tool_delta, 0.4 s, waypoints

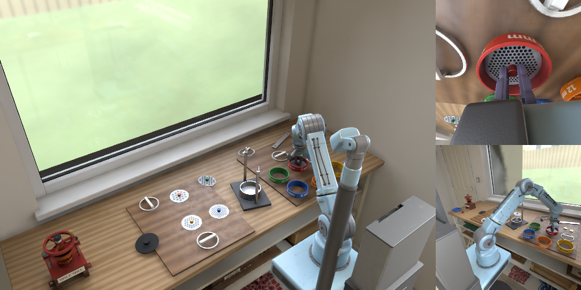R 409 1205 1606, 0 100 -1, 90 0 -44, 14. Base. Camera 1241, 0 56 83, 100 1 0

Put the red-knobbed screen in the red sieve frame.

R501499499501499500511
